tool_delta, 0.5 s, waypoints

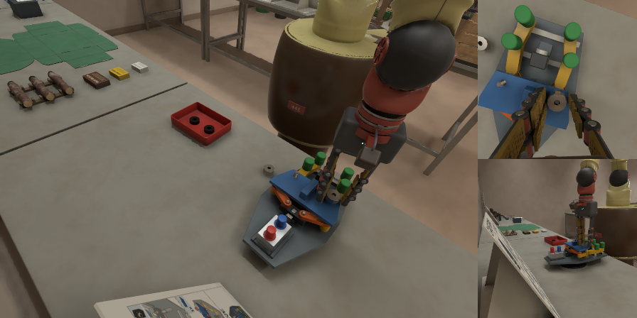R 227 388 315, 0 100 0, 92 0 -39, 35. Base. Camera 504, 6 70 71, 100 -8 0

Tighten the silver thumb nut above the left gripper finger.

R499500500500500500482 B500500500
